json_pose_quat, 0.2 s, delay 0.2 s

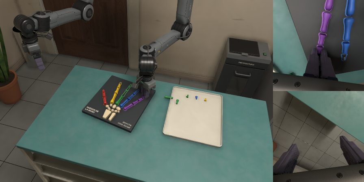R 584 -277 187, 0 1 -100, 52 85 0, 94. L 382 235 36, 0 0 -100, -34 -94 0, 8. Base. Camera 1099 608 892, -60 -36 -72, -51 86 0
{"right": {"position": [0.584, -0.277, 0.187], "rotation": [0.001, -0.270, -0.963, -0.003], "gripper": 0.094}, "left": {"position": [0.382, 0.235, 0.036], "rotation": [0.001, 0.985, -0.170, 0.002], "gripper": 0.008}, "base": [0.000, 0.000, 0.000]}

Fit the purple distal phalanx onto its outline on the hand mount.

{"right": {"position": [0.583, -0.276, 0.187]}, "left": {"position": [0.378, 0.235, 0.026], "rotation": [0.001, 0.985, -0.171, 0.001], "gripper": 0.000}}
